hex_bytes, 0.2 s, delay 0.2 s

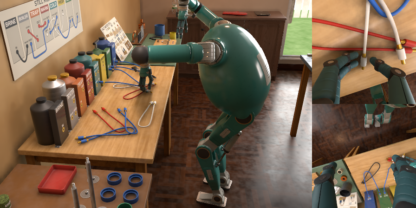R 162 521 2021, 0 100 0, -38 0 -93, 126, tips 0 -75 146, 12 74 147, -12 74 147. L -69 796 1777, 6 100 1, 57 -5 82, 26, tips 0 22 146, 12 -21 147, -12 -21 147. Base. Camera 821, -1 45 89, 100 2 0

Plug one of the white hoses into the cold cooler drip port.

800800800800800800000800800800800800800800800800800806811800800800CAB800800800800800800800800800800800800
